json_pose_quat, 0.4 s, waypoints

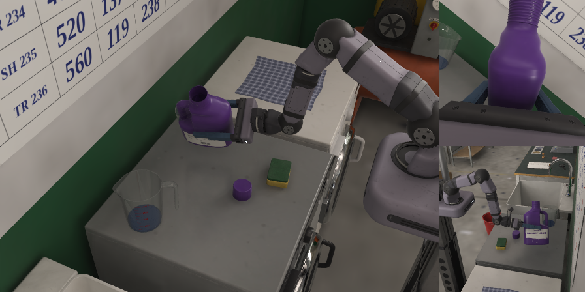R 673 -44 174, 97 15 -17, 21 -86 46, 92. Camera 162 958 1053, 31 -69 -66, -91 -41 1
{"arm": {"position": [0.673, -0.044, 0.174], "rotation": [0.108, 0.726, 0.242, 0.635], "gripper": 0.092}}

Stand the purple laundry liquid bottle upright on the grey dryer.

{"arm": {"position": [0.614, -0.124, 0.168], "rotation": [-0.066, 0.754, 0.139, 0.639], "gripper": 0.082}}
